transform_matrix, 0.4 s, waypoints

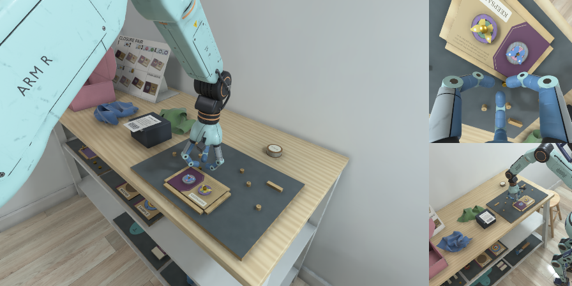R 506 -16 45, -10 6 -99, 26 96 3, 23, tips 0 -20 133, 17 9 133, -17 10 133. Base. Camera 3 -250 483, 78 31 -54, 39 -92 3
matrix: -0.960 0.261 -0.098 0.506 0.256 0.965 0.062 -0.016 0.110 0.035 -0.993 0.045; gripper: 0.023; thumb: 0.000 -0.020 0.133; index: 0.017 0.009 0.133; middle: -0.017 0.010 0.133
base: 0.000 0.000 0.000

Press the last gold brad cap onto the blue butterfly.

matrix: -0.987 0.107 -0.119 0.526 0.097 0.992 0.082 -0.004 0.127 0.070 -0.989 0.023; thumb: 0.000 -0.020 0.132; index: 0.017 0.010 0.132; middle: -0.018 0.010 0.132
